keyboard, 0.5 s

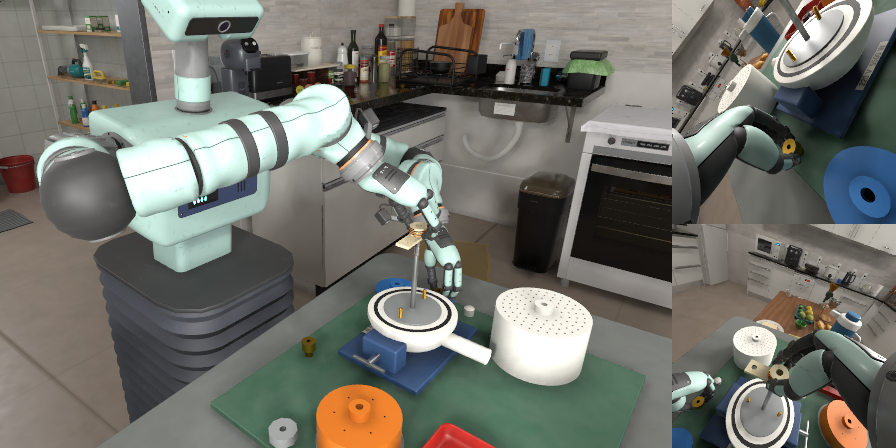R 118 277 631, 33 88 33, 72 0 -70, 17, tips 13 23 104, 21 51 105, 5 53 105. L 186 458 754, 0 100 0, -49 0 87, 13, tips 13 -25 105, 20 -52 105, 6 -50 105. Base. Camera 491, 0 40 92, 100 0 0

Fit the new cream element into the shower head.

R> a1 f5 w1 x14 L> x13 thumb 1 0 -1
